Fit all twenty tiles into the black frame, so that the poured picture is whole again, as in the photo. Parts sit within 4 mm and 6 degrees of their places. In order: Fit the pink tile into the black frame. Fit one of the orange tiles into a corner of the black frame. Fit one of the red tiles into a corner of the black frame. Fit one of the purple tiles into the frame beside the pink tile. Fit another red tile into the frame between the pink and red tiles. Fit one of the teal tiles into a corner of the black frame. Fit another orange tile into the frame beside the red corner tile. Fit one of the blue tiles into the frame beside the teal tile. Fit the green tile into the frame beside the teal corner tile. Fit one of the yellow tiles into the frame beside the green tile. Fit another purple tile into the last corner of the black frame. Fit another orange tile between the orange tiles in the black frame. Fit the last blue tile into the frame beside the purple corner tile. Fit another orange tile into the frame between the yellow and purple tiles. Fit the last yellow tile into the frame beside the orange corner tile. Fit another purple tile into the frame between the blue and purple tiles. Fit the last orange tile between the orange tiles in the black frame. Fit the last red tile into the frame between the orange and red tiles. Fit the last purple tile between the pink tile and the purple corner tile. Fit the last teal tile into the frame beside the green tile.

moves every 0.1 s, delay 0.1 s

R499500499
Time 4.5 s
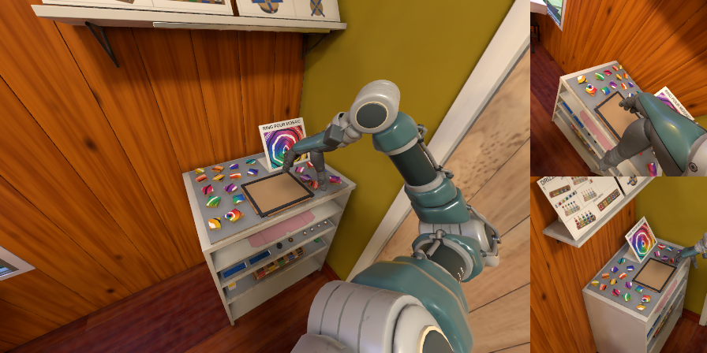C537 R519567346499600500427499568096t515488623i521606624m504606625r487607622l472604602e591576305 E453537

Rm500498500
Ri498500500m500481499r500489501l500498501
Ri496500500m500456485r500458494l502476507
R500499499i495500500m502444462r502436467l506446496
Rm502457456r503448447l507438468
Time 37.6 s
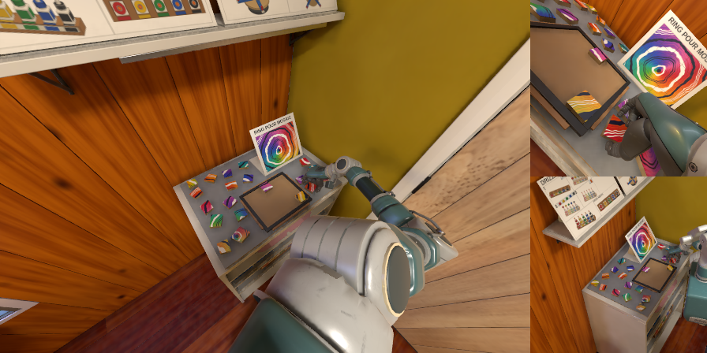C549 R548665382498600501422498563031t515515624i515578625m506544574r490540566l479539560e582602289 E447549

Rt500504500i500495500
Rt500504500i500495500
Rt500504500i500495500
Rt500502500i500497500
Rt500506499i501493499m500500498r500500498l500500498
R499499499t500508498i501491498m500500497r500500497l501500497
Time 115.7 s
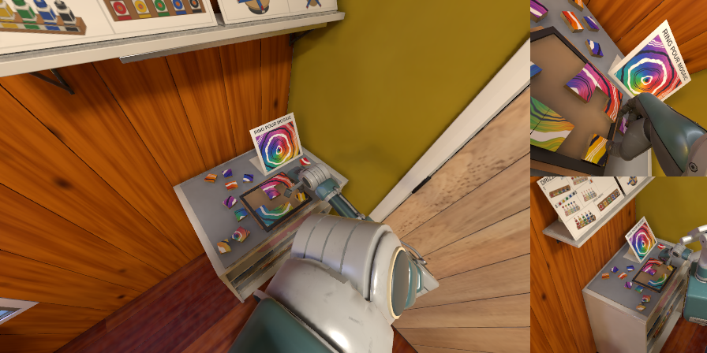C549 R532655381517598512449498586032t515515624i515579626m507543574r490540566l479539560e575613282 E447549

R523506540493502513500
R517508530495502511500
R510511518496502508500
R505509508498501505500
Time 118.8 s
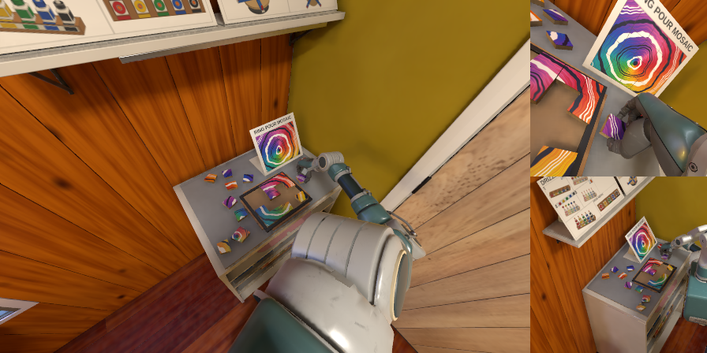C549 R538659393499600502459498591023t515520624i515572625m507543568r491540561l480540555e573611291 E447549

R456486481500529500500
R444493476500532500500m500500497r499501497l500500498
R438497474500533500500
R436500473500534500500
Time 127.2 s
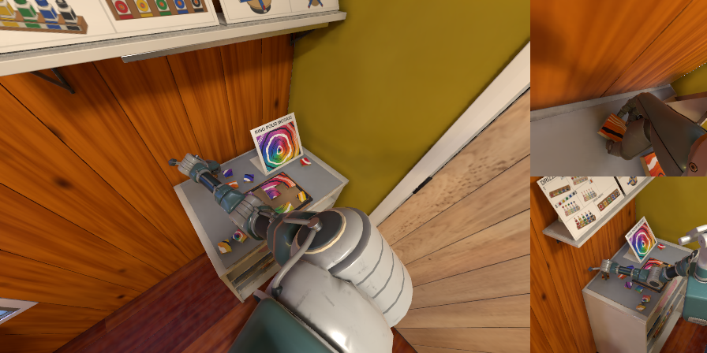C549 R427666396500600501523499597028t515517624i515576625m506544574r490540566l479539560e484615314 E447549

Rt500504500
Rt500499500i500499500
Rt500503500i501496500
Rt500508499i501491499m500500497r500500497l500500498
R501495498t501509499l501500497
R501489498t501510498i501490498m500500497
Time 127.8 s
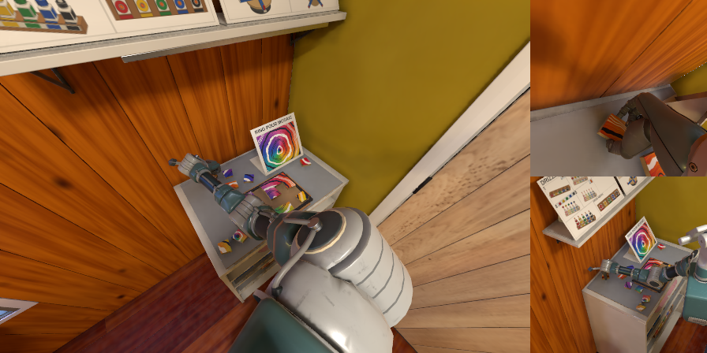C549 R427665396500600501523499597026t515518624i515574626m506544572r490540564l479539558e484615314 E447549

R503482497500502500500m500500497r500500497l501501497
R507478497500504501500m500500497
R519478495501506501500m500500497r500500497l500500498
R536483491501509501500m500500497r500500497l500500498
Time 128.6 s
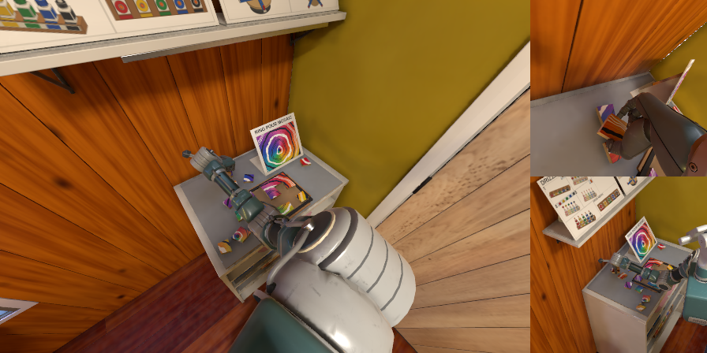C549 R453655391498600503542498591026t515518624i515574625m506544565r490541558l479540553e501625308 E447549

R562500486501512501500t501509499m500501498r500501499l500501499
R562500486501511501500
R563500486500511501500
R562500486500511501500r500501499l500501499
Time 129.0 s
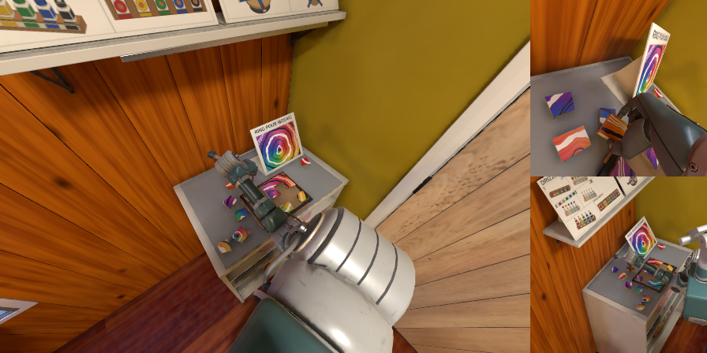C549 R478655386496600504556499583027t515518624i515574625m506545563r490541557l478541552e518631301 E447549

R561500486501511500500
R562500486501512500500e535503480
R562500486501512501500e534501480
R562500486501511501500e532500479
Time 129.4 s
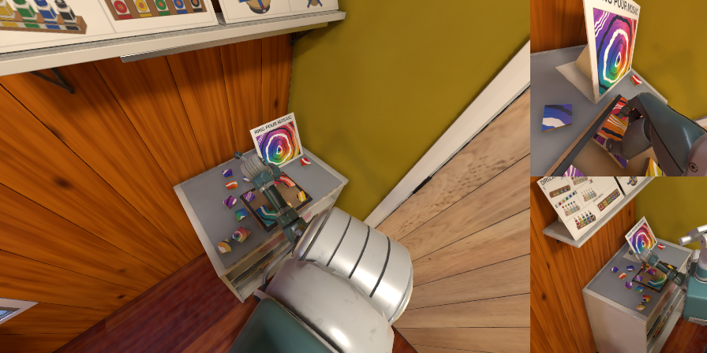C549 R503655381495600506569499573027t515518624i515574625m506545563r490542556l478542551e532633292 E447549

R557501486501510500500e527500479
R550503488501510500500e521499481
R537506491501509500500
R524509494501507500500
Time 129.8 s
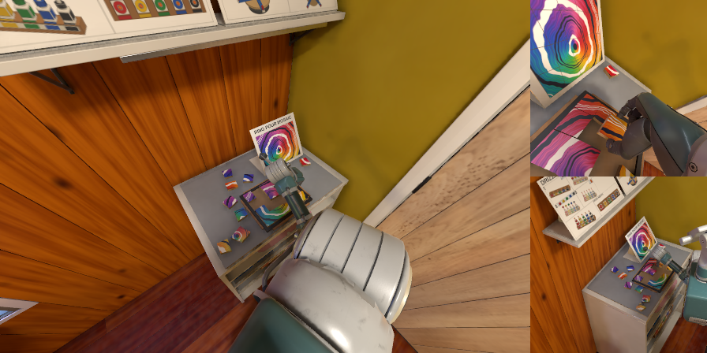C549 R524656377495600508578499562027t515518624i515574625m506545563r490542556l478542551e541633284 E447549

R512508496500505500500
R505504498
hold
hold
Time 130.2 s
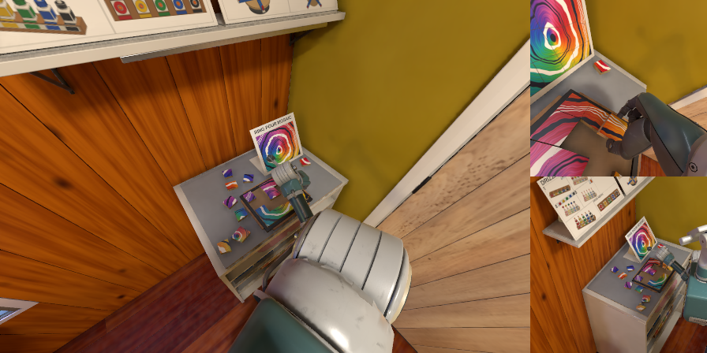C549 R527659376495600509581499559027t515518624i515574625m506545563r490542556l478542551e541633282 E447549

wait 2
R500501498
R501502498500499500500
R501504498
R501504498
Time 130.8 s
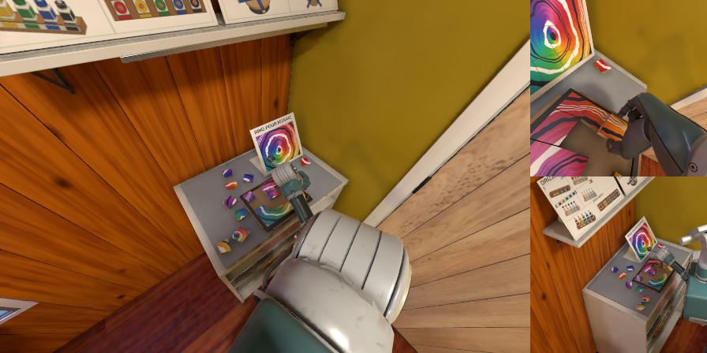C549 R528660376495600508580499560027t515518624i515574625m506545563r490542556l478542551e542633281 E447549

R502502497
R502500496
hold
R500500498
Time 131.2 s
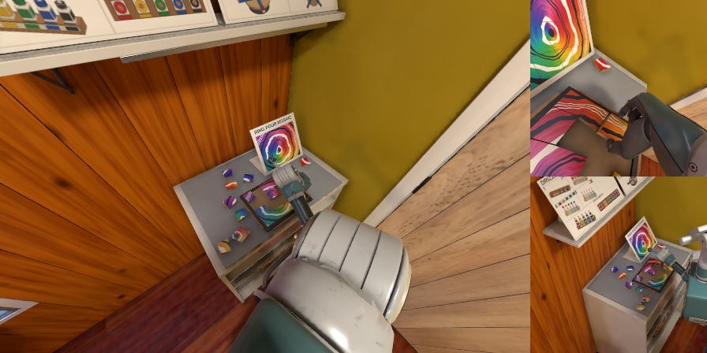C549 R528660375495600508580499560027t515518624i515574625m506545563r490542556l478542551e542633280 E447549

R500501499
R500502500499500499500
R499502500497500498500
R498501501495500497500
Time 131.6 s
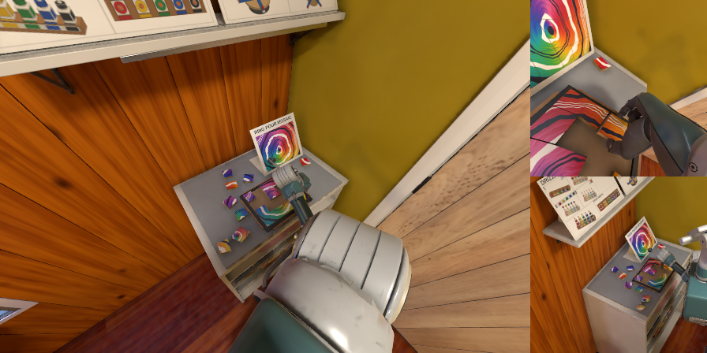C549 R528661375497600507580499560027t515518624i515574625m506545563r490542556l478542551e542633281 E447549

R498502501495500496500
R499503500496500496500
R499504499498500498500
R501503499
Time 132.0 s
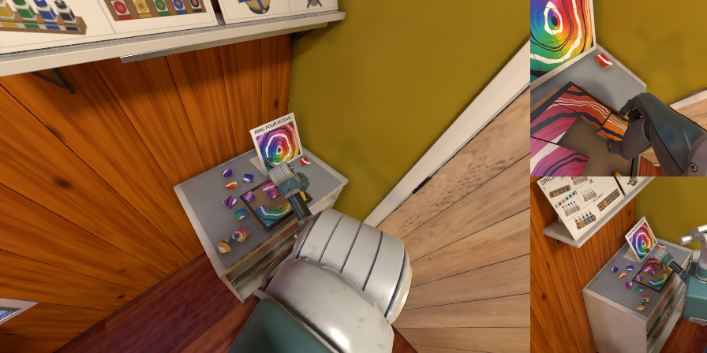C549 R528663375501600501580499560027t515518624i515574625m506545563r490542556l478542551e541633284 E447549

R502502500
R503500501
R504500502
hold
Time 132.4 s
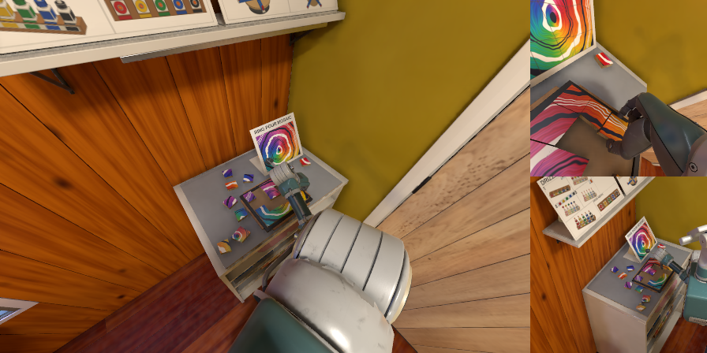C549 R529663376501600501580499560027t515518624i515574625m506545563r490542556l478542551e541632285 E447549

hold
R500499499
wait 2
Rt500505500i500496500
Rt500499500i500499500
Ri500501500
Rt500498500i500501500
Rt500498500i500502500
Rt500497500i500503500
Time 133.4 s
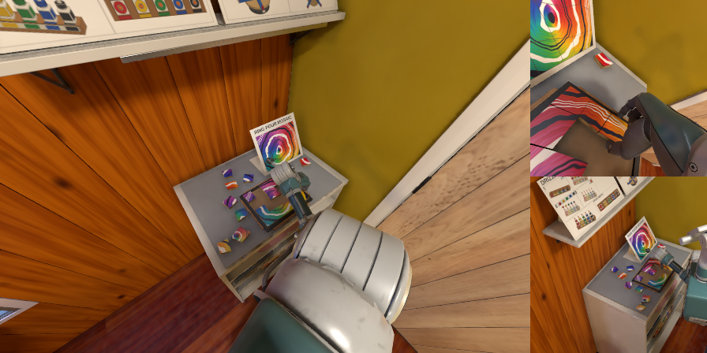C549 R529664376501600501580499560030t515516624i515575625m506545563r490542556l478542551e541632285 E447549

Rt500497500i500504500
Ri500504500m500499505r500498503l500500502
Rt500499500m500500506r500498506l501498505
Rm500500507r500499505l500498503
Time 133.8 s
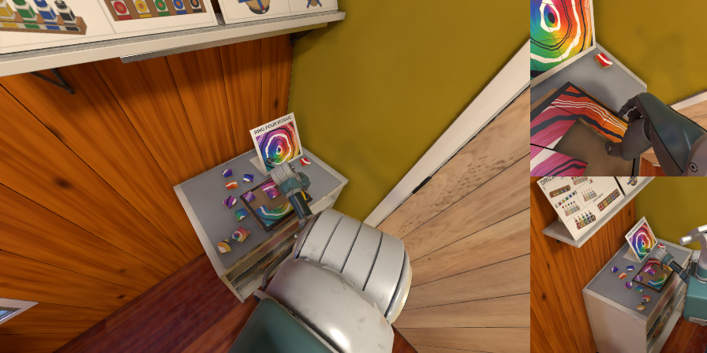C549 R529663376501600501580499560034t515513624i515580625m506544565r490541557l478542552e541632285 E447549

Ri500501500m500500506r500500503l501498505
Rm500499505r500500502l500500503
R500496499r500500502
R500489499m500500502r500500502l500500502
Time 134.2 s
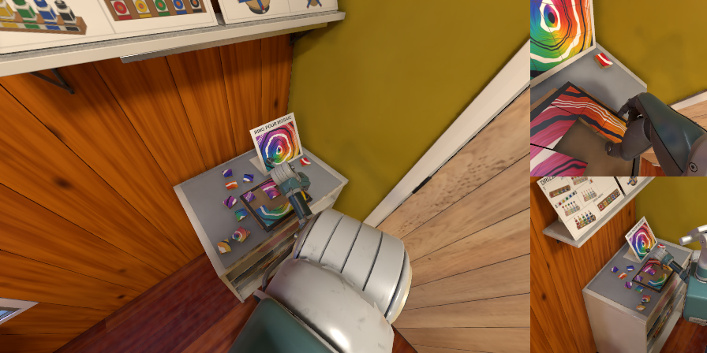C549 R529663376501600501580499560035t515512624i515581625m506544573r490540562l478540557e541632285 E447549

R497484500500497500500r500500502l501499502e505497507
R492481501500493500500r500500502e507496508
R481483506500487500500r500500502e505496511
R467487511500482500500e499496515
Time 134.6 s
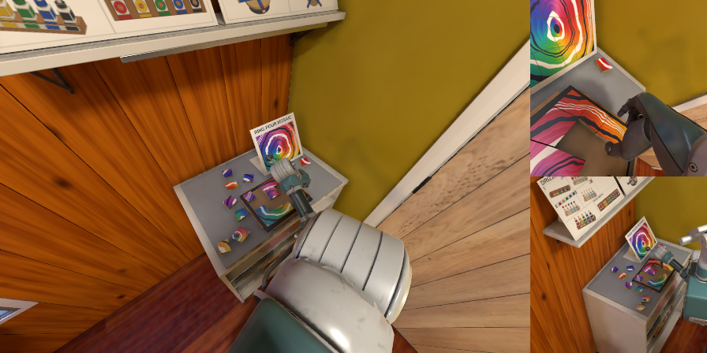C549 R527657377501600501576498565035t515512624i515581625m506544574r490540565l479539559e543631288 E447549

R454493515500479500500e493496519
R447497517500478500500e489496521
R445499518500477500500e487496523
R445500519501477500500e485495524
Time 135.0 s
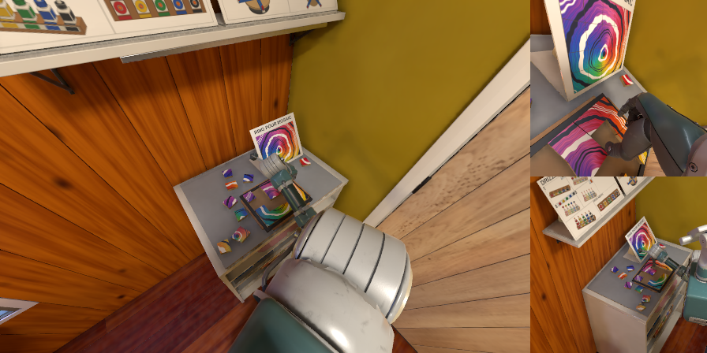C549 R508655384501600501554499584035t515512624i515581625m506544574r490540566l479539559e539630296 E447549

R445500519501477501500e484494524
R445500518500477501500
R449502517500478501500
R455506514501479501500
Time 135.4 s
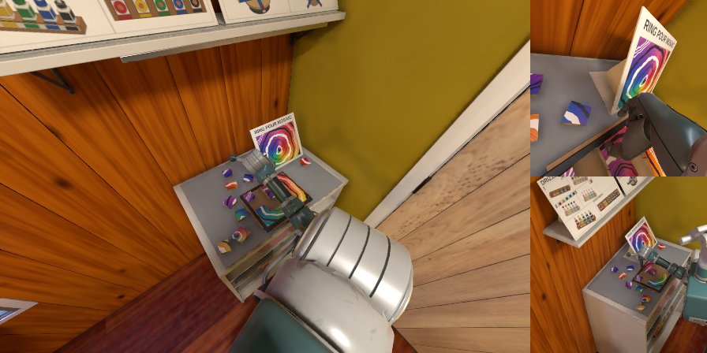C549 R486655392501600501524499597035t515512624i515581625m506544574r490540566l479539559e531627306 E447549

R467510510501482501500
R480512505501486501500
R491510502501491501500
hold
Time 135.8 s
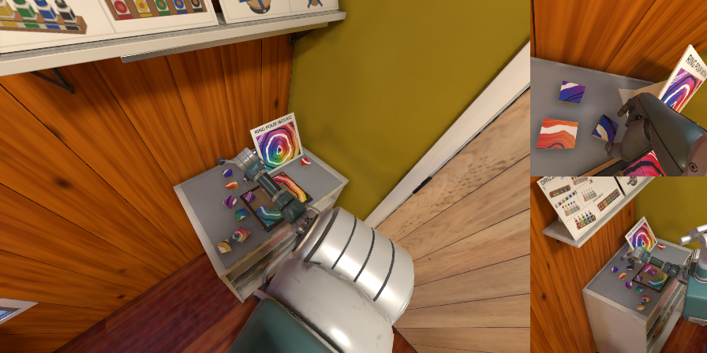C549 R474660396501600502501498600035t515512624i515581625m506544574r490540566l479539559e529626309 E447549

hold
hold
R500499499500500500500
R500503499
R500509499
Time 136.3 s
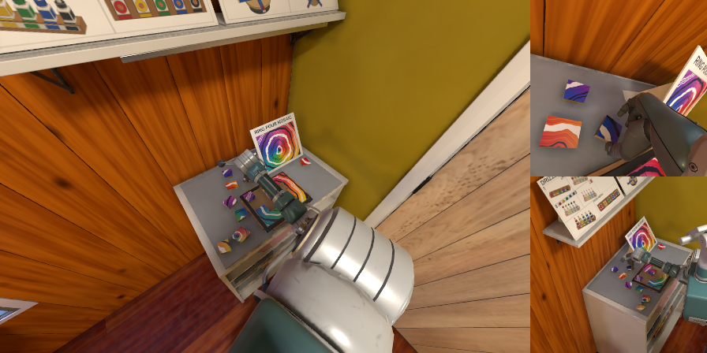C549 R473660396500600502499498600035t515512624i515581625m506544574r490540566l479539559e529626309 E447549

R500512499
R500511499
R500507498500500500500
hold
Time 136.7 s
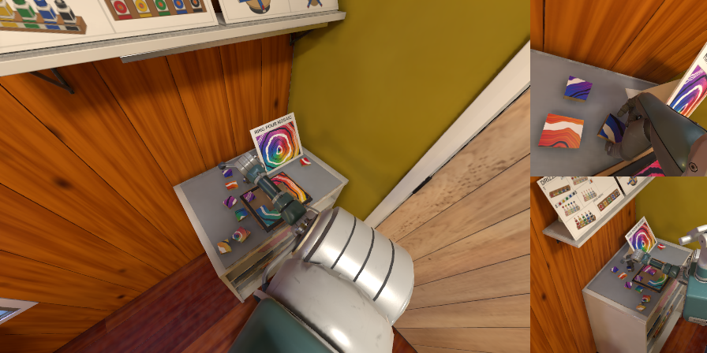C549 R473665396500600502499498600035t515512624i515581625m506544574r490540566l479539559e529626308 E447549

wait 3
Rt500503500i500497500
Rt500505500i500495500
Ri500495500
Rt500504500i500495500
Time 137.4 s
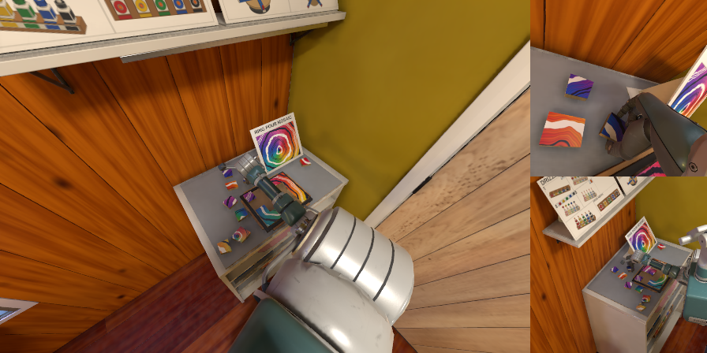C549 R473665396500600502499498600029t515517624i515576625m506544574r490540566l479539559e529626307 E447549

Rt500504500i500495500
Rt500504500i500498500
Rt500503500i500497500
Rt500507499i501492499m500500497r500500498l500500498
R500498499t500508499i501491499r500500497l500500497
R501493498t500510498i501489498m500500497l501500497
R501487498500499500500m500500497r500500497l501500497
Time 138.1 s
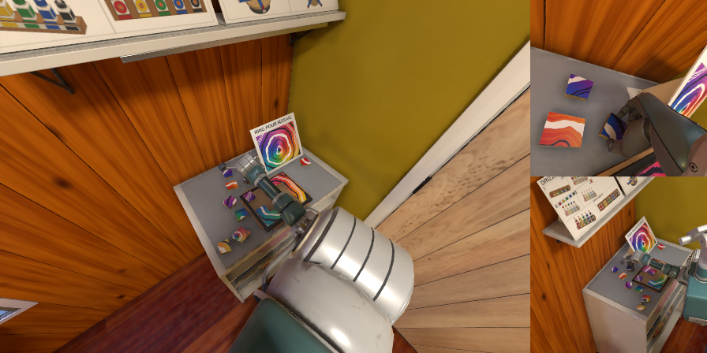C549 R473665396500600502499498600026t515518625i515574626m506544572r490540564l479539558e529626308 E447549

R501485497500493500500m500500497r500500497
R501486497500486501500m500500497l500500498
R503487493500478501500m500500497r500500497l500500498
R504486489500473501500
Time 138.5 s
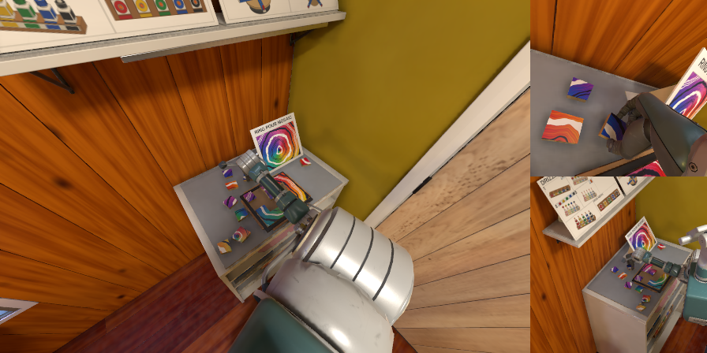C549 R474660395499600502485498599026t515518624i515574625m506544568r491540560l479539555e535624309 E447549

R505487484500469502500t501510499m500500497r500501497l500501498
R506490480499468502500
R507493477499467502500m500500497l500501498
R507496476499467502500m500501498r499501499l500501499
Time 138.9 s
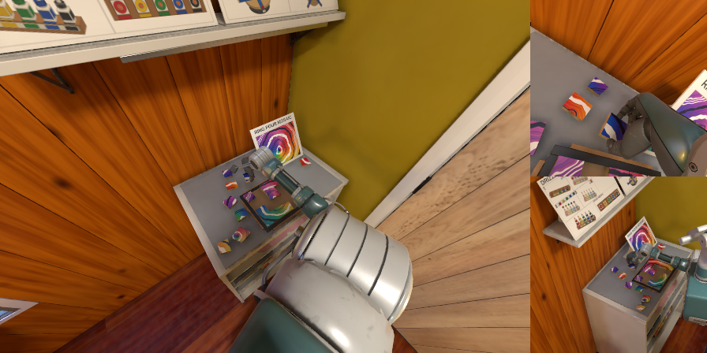C549 R475655389497600501445498583026t515518624i515574625m506544565r491541557l479540552e551617311 E447549

R507498476499468502500
R507499477499468501500
R507500476498468501500r500501499l500501499
R507500476498467501500
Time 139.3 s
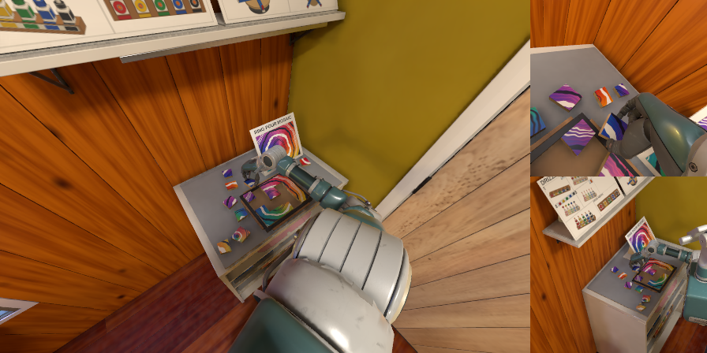C549 R478655380496600498414498550026t515518624i515574625m506545563r490541557l478541552e561609313 E447549

R507500476498467501500
R507500477498467501500
R506500477498468500500
R506500477498468500500
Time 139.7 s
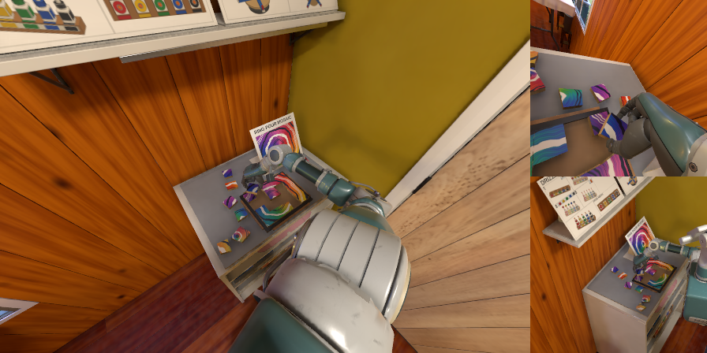C549 R481655371497600495400498506026t515518624i515574625m506545563r490542556l478542551e563604316 E447549

R506502476498468500500
R507503477498468500500
R506504480498469500500
R504505484498472499500
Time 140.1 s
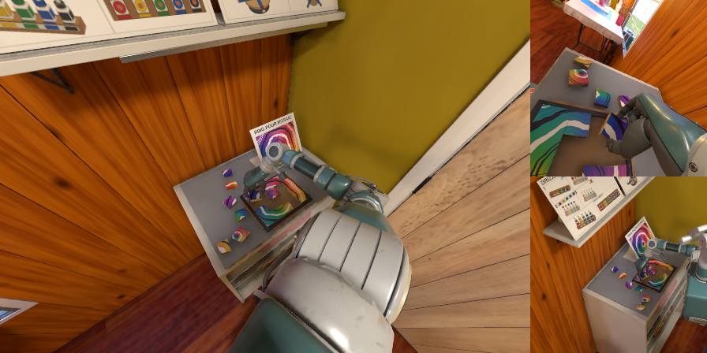C549 R483656362501600492408498462026t515518624i515574625m506545563r490542556l478542551e560602321 E447549

R502506489499478499500
R502505493499484499500
R501503496500491500500
R501501498500497500500
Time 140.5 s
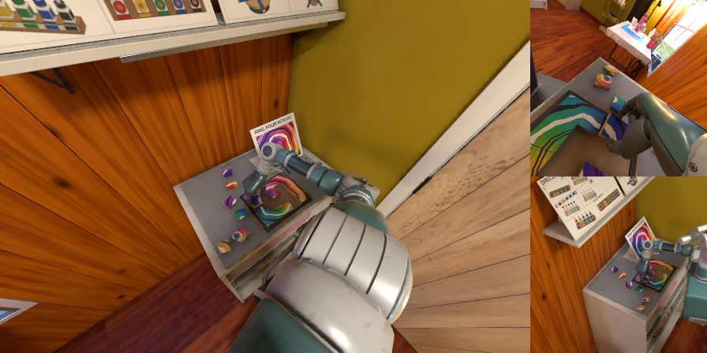C549 R485658358504600491422498437026t515518624i515574625m506545563r490542556l478542551e556602324 E447549

hold
R500499499
hold
R499500498
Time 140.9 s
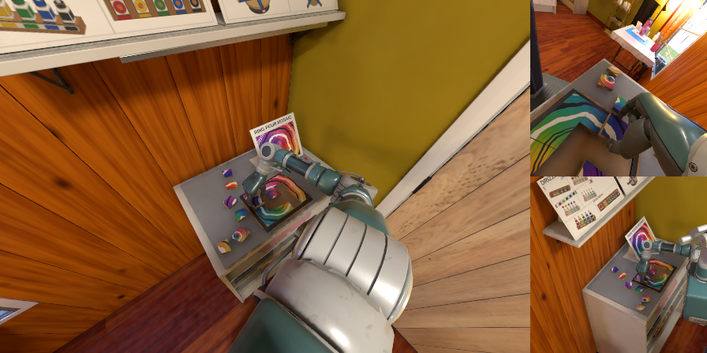C549 R484658358504600491423498436026t515518624i515574625m506545563r490542556l478542551e556602324 E447549

R500501497499500499500
R500502497
R500503499
R499503500
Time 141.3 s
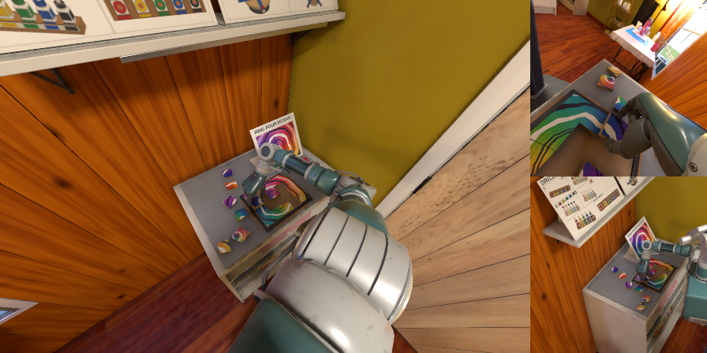C549 R484659357505599490423498436026t515518624i515574625m506545563r490542556l478542551e555602324 E447549

R499501501
R499500500
hold
R500500498
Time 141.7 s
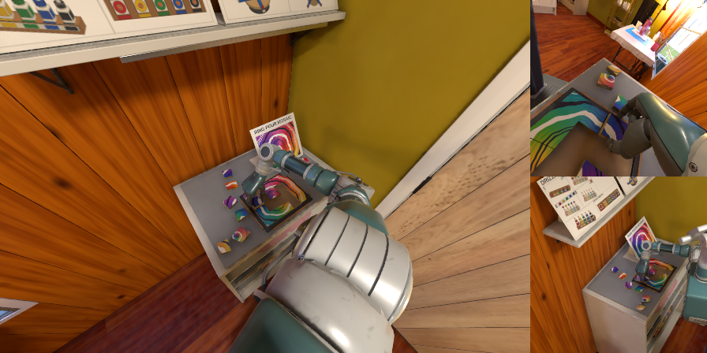C549 R484660358505599490423498436026t515518624i515574625m506545563r490542556l478542551e554603324 E447549

R500501498501500501500
R500502498503500502500
R501502497504500503500
R502501497505500504500
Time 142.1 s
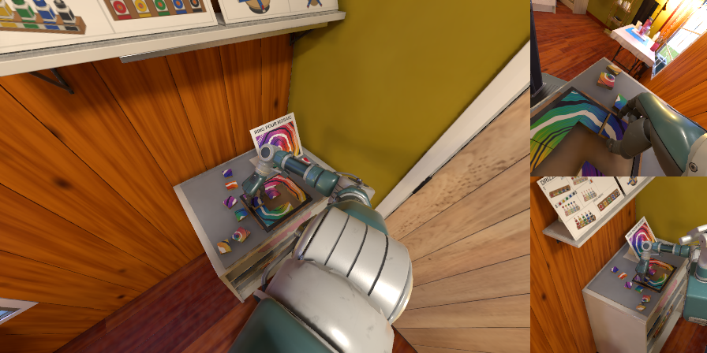C549 R484661358503600493423498436026t515518624i515574625m506545563r490542556l478542551e556603323 E447549

R502502497505500504500
R501502498
R500503498
R499503499501500500500
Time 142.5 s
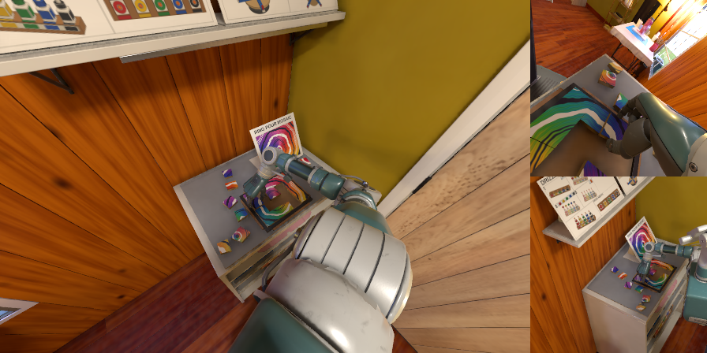C549 R484662358499600498423498436026t515518624i515574625m506545563r490542556l478542551e558603321 E447549

R500503498
R500501498
R499500498
R499500498
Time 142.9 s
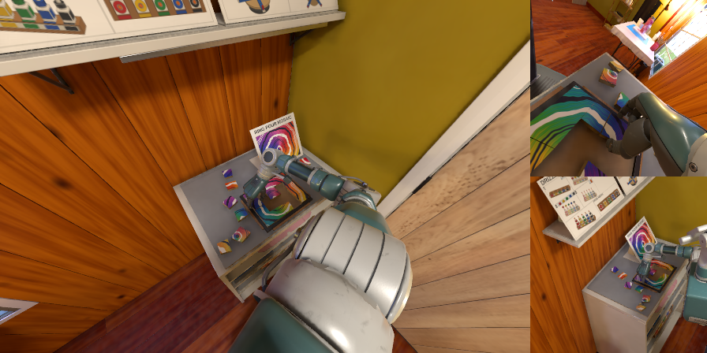C549 R484663358499600499423498436026t515518624i515574625m506545563r490542556l478542551e558604321 E447549

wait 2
Rt501507499i501493499r500501500
Rt500502500i500498500
Rt500499500i500501500r500499500
Rt500499500i500501500r500499500
Rt500498500i500502500
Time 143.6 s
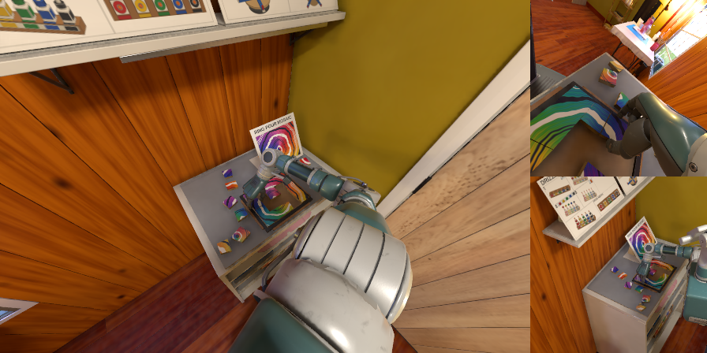C549 R484663358499600498423498436028t515516625i515575626m506545563r490542556l478542551e558604321 E447549

Rt500498500i500502500
Rt500495500i500507500m500500502r500500501l500499501
Rt500493500i500511500m500499505r500499504
Ri500509500m500500506l500499504
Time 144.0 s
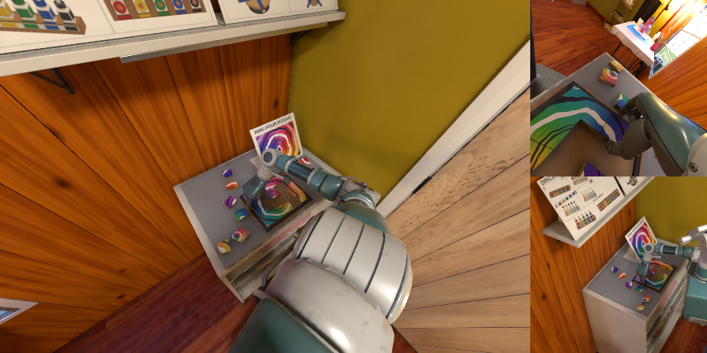C549 R484663358499600498423498436034t515513625i515579626m506545564r490542557l478541551e558604321 E447549

Rt500497500i500504500m500500506r500499507l500499503
Rm500500506l501499506
Ri500499500m500499505
R500497499r500500502l501499504
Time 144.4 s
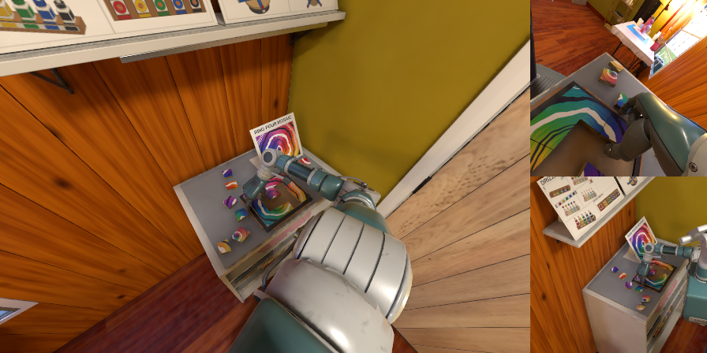C549 R484663358499600498423498436041t515509625i515586626m506544572r490540564l478540556e558604321 E447549

R500492499r500500502l500500502
R500486498500499500500
R498482492500496500500l500500501
R495482485500493500500
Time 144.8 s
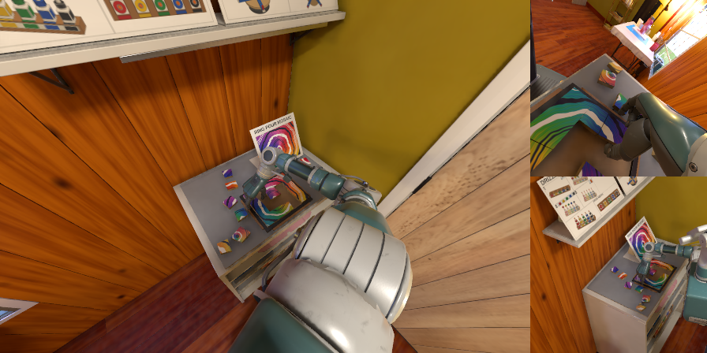C549 R484660357499600498424498435041t515509625i515585626m506543574r490540566l479539559e559602321 E447549

R489486472500490500500
R484491459500487500500
R480496449500485500500
R479499447500485500500
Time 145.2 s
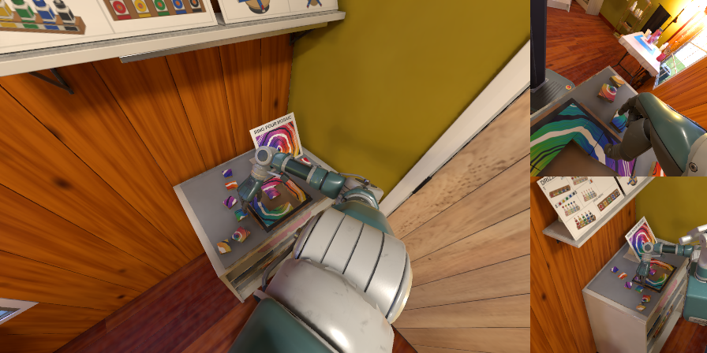C549 R479655345499600499435499424041t515509625i515585626m506543574r490540566l479539560e558603321 E447549

R481504451500486501500
R484508459500488501500
R490511473500490501500
R494512485500492500500
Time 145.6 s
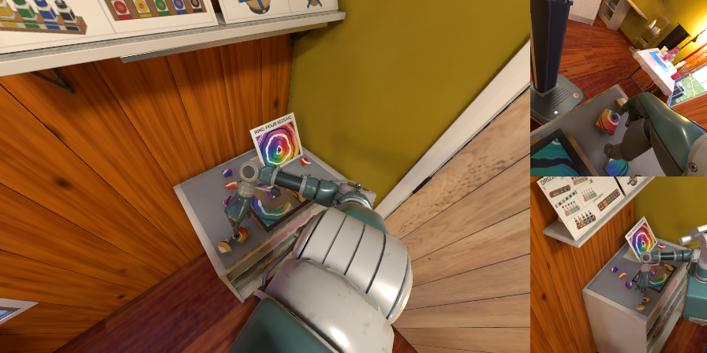C549 R471657327499600499451499413041t515509625i515585626m506543574r490540566l479539560e555607320 E447549

R498508493
hold
hold
hold
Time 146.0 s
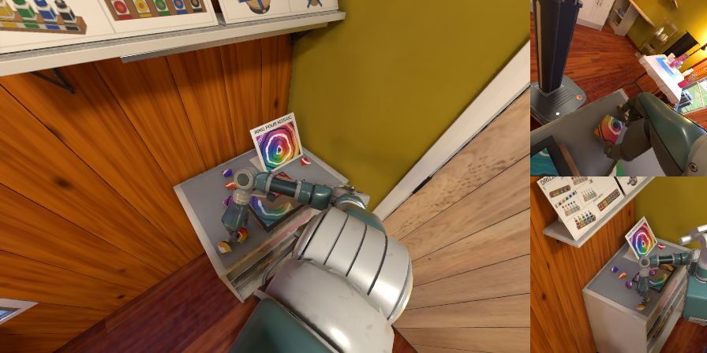C549 R471660324500600499456499410041t515509625i515585626m506543574r490540566l479539560e553608320 E447549

R500507498
R500514498500500501500
R500515498
R500510498
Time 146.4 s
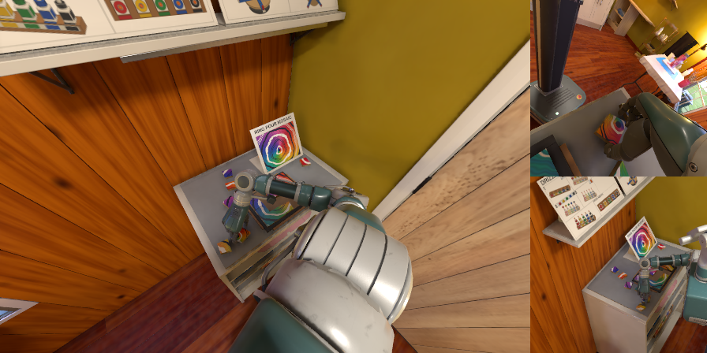C549 R471664324499600499456498410041t515509625i515585626m506543574r490540566l479539560e553610318 E447549

hold
R500501498
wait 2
Rt500504500i500495500
hold
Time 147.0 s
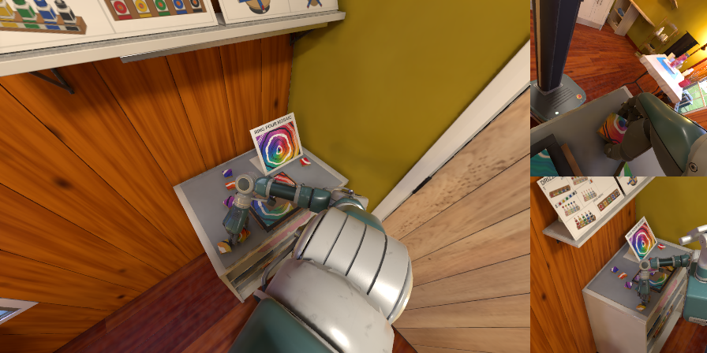C549 R470666324499600499456498410040t515509625i515585626m506543574r490540566l479539560e553610318 E447549

hold
Rt500503500i500495500
Rt500503500i500495500
Rt500503500i500495500
Rt500502500i500498500
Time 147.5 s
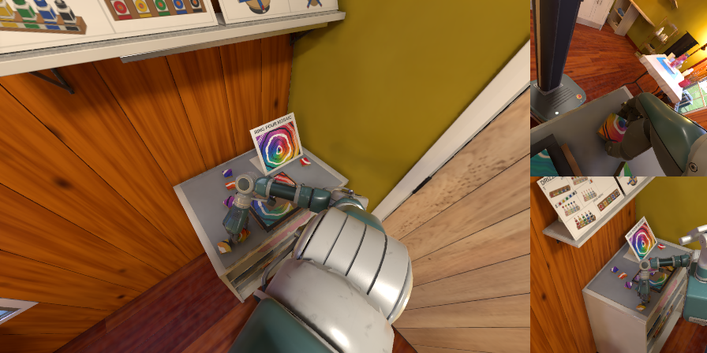C549 R470666324499600499456498410033t515513625i515578626m506543574r490540566l479539560e553610318 E447549

Rt500506499i501494499m500500498r500500498l500500498
Rt500508499i501492499m500500497r500500497l501500497
Rt500510499i501490499m500500497
R500496499m500500497r500500497l501501497
R501490499t501510499m500500497r500500497
R503483501500501500500m500500497l500500498
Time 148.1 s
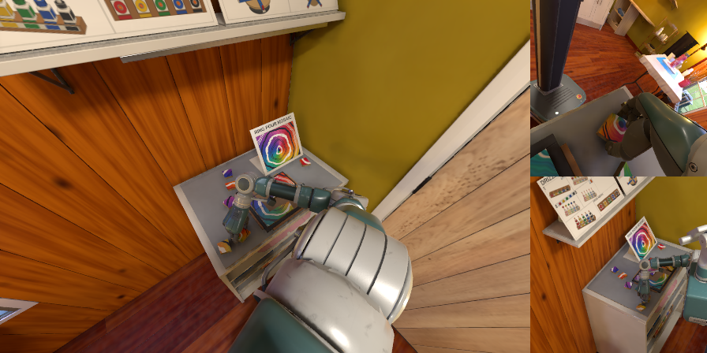C549 R470665324499600499456498410032t515514624i515577626m506543570r490540562l479540556e553610318 E447549

R505479503499503499500m500500497r500500497l500500498
R512479510499506498500
R522482519499507498500m500500497r500500497l500501498
R531488529499508499500e522482500
